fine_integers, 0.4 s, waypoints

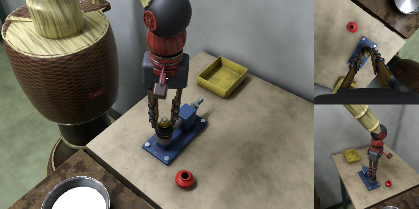R 557 -6 129, 0 0 -100, -74 -68 0, 30. Camera 886 -322 665, -51 45 -73, 66 75 0
55662,-604,12924,-28756,12642,48,3005

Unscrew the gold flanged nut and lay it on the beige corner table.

55667,-632,12928,-19997,24234,44,3008
